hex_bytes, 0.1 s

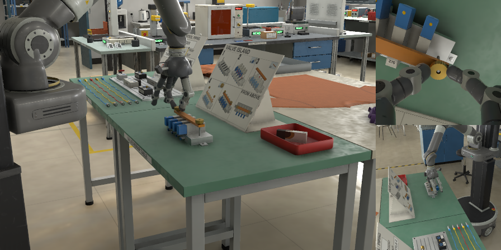R -42 396 1603, -1 100 0, -69 0 72, 22, tips 0 -23 175, 30 97 175, 0 22 177, -30 96 175. Camera 1289, 0 29 96, 100 1 0

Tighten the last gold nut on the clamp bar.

8007FF8007FC808A97F47800800800800800800800800800800800800
